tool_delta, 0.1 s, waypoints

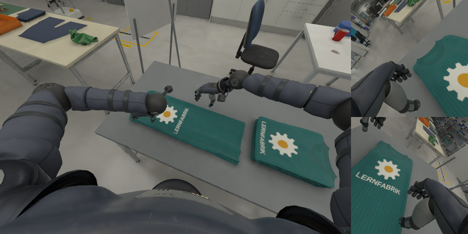R 153 534 439, 0 100 1, -81 -1 58, 61, tips 15 9 125, 21 85 126, 4 85 125, -13 86 122, -28 88 109. L -145 535 341, 0 100 1, 84 1 -54, 61, tips 15 -9 124, 21 -85 125, 4 -85 125, -13 -86 122, -28 -88 109. Base. Head 8 57. Camera 1480, 0 84 54, 100 0 0

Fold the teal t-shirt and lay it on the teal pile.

R492516504500500498501t500500500i500500500m500500500r500499500l500500500 L513539504499499506502t500500500i500499500m500499500r500500500l500500500 B500500500 E496500
